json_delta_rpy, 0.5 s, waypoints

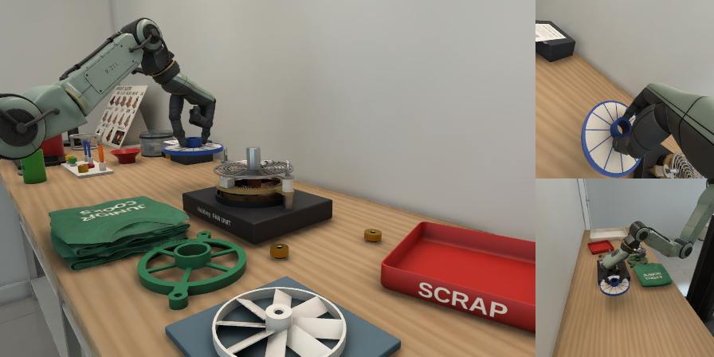R 708 81 135, 0 0 -100, 98 -18 0, 22, tips 20 27 148, 20 83 150, 8 54 76, -14 51 67. Base. Camera 81 -676 269, 75 62 -24, 63 -77 -2

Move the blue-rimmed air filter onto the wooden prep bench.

{"arm": {"position": {"x": 0.1, "y": -1.4, "z": -94.2}, "rotation": {"roll": 0.2, "pitch": -0.4, "yaw": 0.0}, "grip": 0.06, "thumb": {"thumb_x": 0.7, "thumb_y": 9.3, "thumb_z": -1.7}, "index": {"index_x": 1.0, "index_y": -9.6, "index_z": -1.8}, "middle": {"middle_x": 0.0, "middle_y": 0.0, "middle_z": -0.1}, "ring": {"ring_x": 0.0, "ring_y": -0.8, "ring_z": 0.5}}, "base": {"forward": 0.1, "left": 0.0, "turn_left": 0.0}}
